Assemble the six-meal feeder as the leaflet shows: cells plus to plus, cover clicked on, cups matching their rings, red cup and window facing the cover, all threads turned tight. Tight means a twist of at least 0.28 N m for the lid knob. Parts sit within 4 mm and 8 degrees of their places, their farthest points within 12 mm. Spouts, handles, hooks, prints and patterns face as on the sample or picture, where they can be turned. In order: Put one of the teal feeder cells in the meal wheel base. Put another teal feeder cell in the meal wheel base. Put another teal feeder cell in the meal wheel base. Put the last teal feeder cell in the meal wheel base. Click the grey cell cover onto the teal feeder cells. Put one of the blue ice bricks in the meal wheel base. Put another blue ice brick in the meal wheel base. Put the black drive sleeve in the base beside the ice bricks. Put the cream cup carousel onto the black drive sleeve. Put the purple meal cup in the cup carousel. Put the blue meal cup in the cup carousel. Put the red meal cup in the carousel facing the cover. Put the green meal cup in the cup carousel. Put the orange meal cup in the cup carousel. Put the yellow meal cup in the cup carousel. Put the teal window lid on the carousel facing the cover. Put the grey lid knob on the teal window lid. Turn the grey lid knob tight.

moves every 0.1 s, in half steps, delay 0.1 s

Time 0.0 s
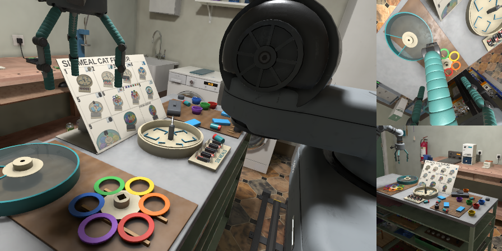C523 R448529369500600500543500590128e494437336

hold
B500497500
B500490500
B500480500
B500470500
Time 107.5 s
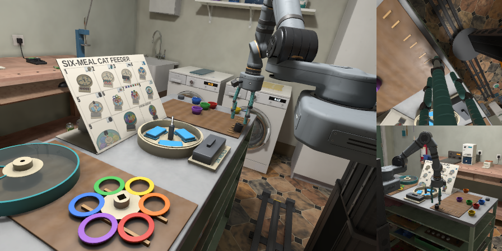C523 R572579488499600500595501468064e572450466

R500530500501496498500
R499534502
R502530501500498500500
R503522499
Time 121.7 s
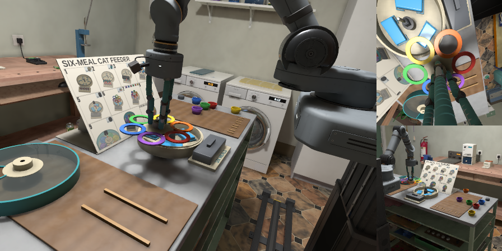C523 R487560411500600499599500488034e524442399

R527488610501486498500
R525488609502486501500
R523496596502486501500
R520508578500488500500
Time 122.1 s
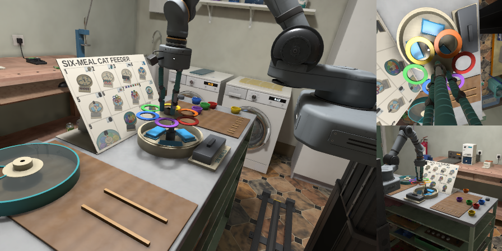C523 R493558435500600499600500499034e528441415

R511516550
R504518521503498499500
R501512505
R501506498
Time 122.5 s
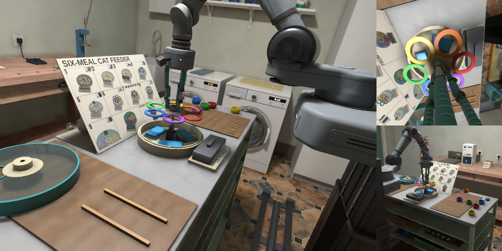C523 R496561447500600499600500505034e528443424

hold
hold
hold
hold
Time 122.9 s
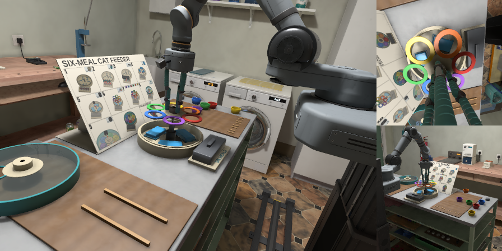C523 R496562447500600500600500505034e527444424

hold
hold
R500524500
R500548500
R498554499
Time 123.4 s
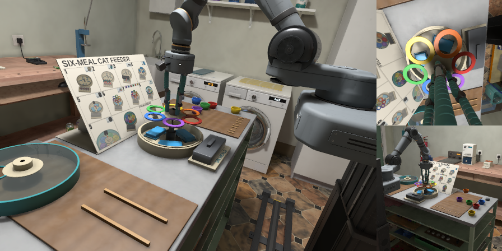C523 R496565447500600500600500505034e526445424

R498546499
R500534500500498500500
R502522501
R499512502
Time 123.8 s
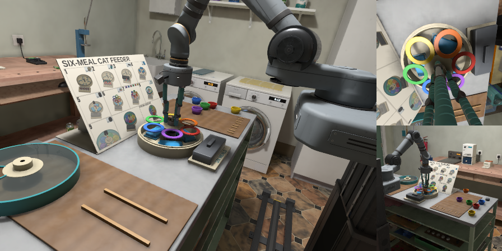C523 R495575447501600500600500506034e521451428

R500504500
hold
hold
hold
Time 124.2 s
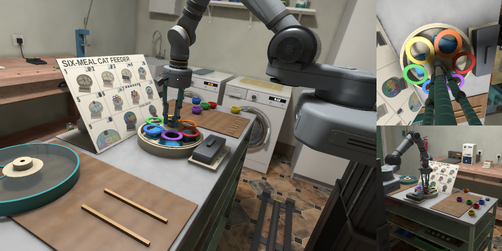C523 R495576447500600500600500506034e521452428

R500510500
R500522500
R500522500
R500514500
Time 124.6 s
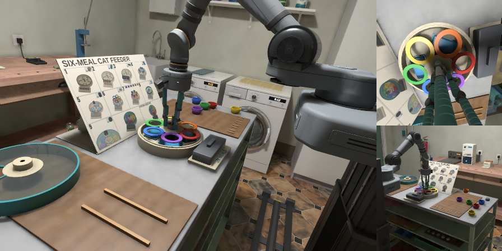C523 R496579447500600500600500506034e520453429

R500506500
hold
hold
R500500500500500500513
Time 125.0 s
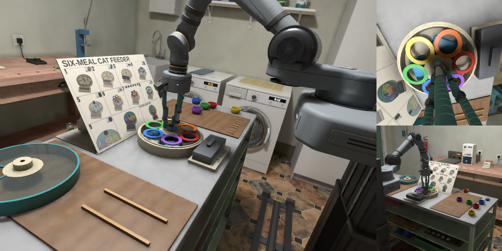C523 R495580447500600500600500506034e519455429

hold
hold
hold
hold
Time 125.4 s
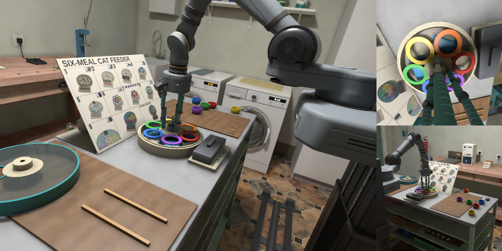C523 R495580447500600500600500506047e519455429

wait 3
R500476500500500500524
R499446502
R495420513
R488410525500498500500
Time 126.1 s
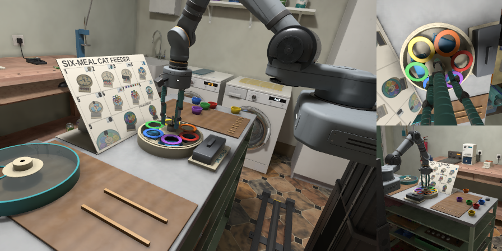C523 R495574447500600500600500506052e521451428

R478432543500496500500
R472466553498496499500
R476488546498496499500
R486496529
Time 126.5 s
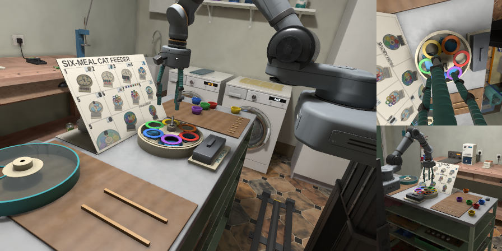C523 R491560456500600500600500508071e526446429

R493498512
hold
R500500500
hold
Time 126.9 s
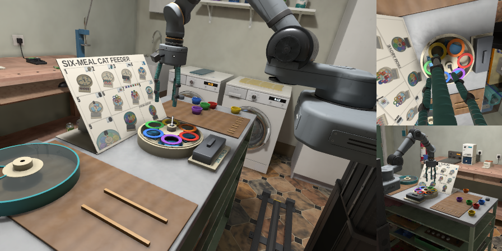C523 R489559459500600499600500509071e525448432

hold
B500494500
B500484500
B499473500
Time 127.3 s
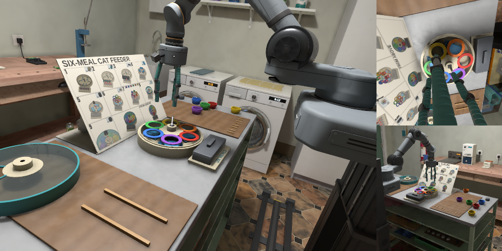C523 R489559460500600500600500509071e525448432

B499463500
B500453500
B499446500
B499441500
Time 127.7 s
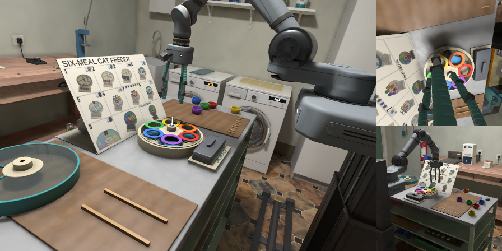C523 R496559474500600500600500509071e532448446

B499436501
B499434501
B499435500
B498437500
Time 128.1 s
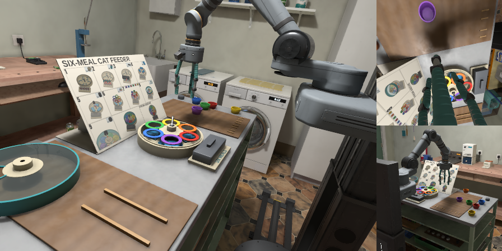C523 R508559499500600500600500509071e544448471

B499441500
B500446500
B499454500
B499463500
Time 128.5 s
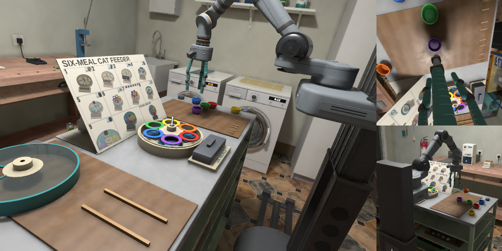C523 R520559523500600499600500509071e555448495

B500473500
B500484500
hold
hold
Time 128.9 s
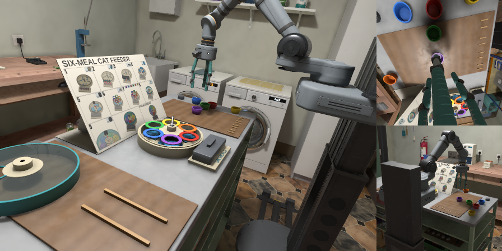C523 R525559535500600499600500509071e561448507

R499502497 B500500500
R499520497
R502540501
R500560500
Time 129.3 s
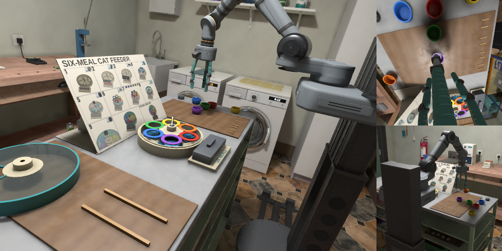C523 R525561534500600500600500509071e560449507

R498570496
R498562496
R499546497
R499528497502500501500
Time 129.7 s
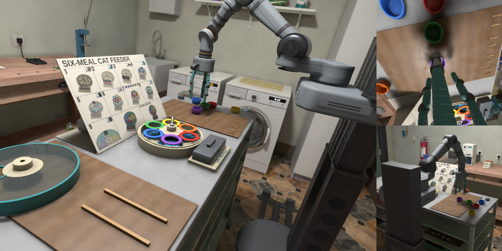C523 R525575534501600499600499509071e555456510

R498516496
R499508497
hold
hold
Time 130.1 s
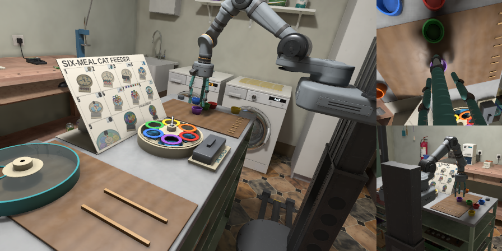C523 R525580533500600500600500509071e553459511

hold
hold
R499520502
R498538503
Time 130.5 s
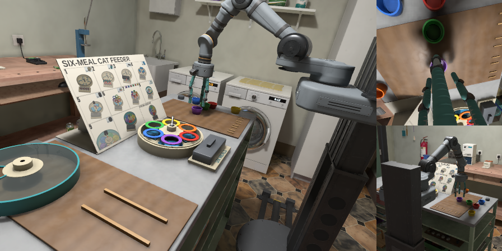C523 R525580533500600500600500509071e553459511

R498536503
R499524502
R503512499
hold
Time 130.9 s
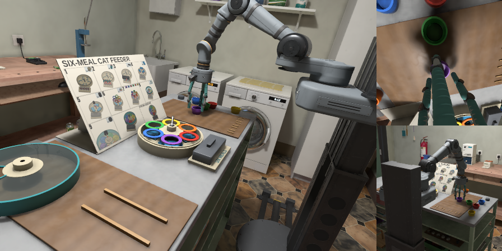C523 R525587534500600500600500509071e551464513

hold
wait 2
R500500500500500500482
hold
hold
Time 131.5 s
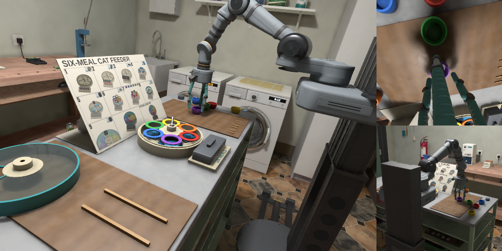C523 R525587534500600500600500509071e551464513

hold
hold
hold
hold
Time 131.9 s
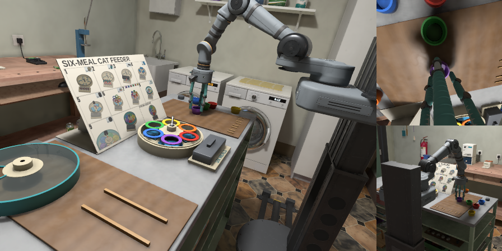C523 R525587534500600500600500509056e551464513

R500500500500500500496
R500486500
R500464500
R496448479
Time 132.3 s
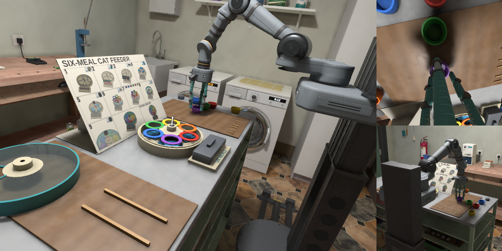C523 R525585534500600500600500509056e551463513

R485444443
R476450410500502500500
R471464391
R469472385
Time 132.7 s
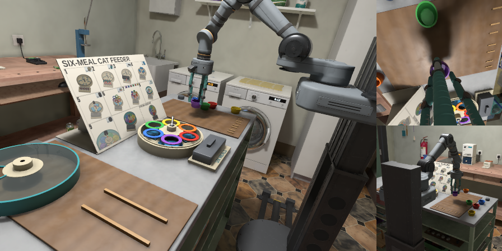C523 R521573520499600500600501508056e553454502

R469474385
R471474386
R472474385498502499500
R469472385
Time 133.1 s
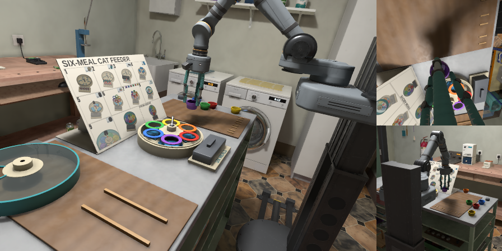C523 R514568494500600500600500508056e551449483

R468472387
R469474385
R471474386
R471474386499502502500
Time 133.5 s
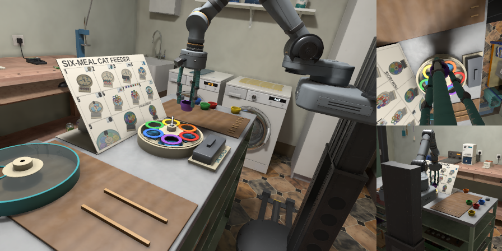C523 R507561469500600500600500507056e551448466

R471474386
R469474385
R468474387
R472500396
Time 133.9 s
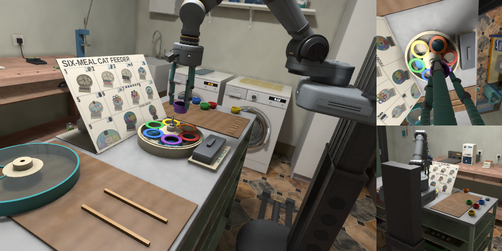C523 R501556444500600500600500506056e551449451

R477542415
R485570445
R492578477497502501500
R497564498
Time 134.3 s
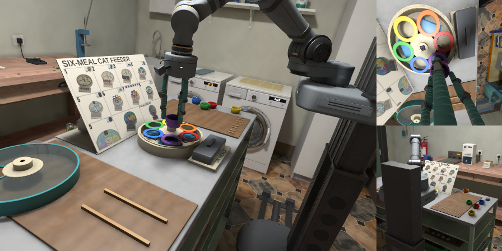C523 R497565428500600501600499506056e546458439

R499540506499500502500
R500520504
hold
hold
